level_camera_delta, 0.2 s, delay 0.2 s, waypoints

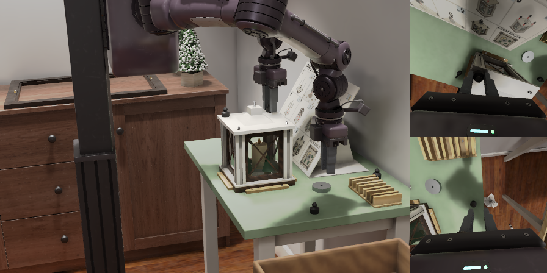R 287 549 1401, 0 100 1, 24 0 -97, 22. L 178 484 1751, 0 100 0, 48 0 -88, 24. Base. Camera 682, -1 31 95, 100 4 0

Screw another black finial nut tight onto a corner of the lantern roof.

R500500500499500500500 L500500499500501500489 B500500500
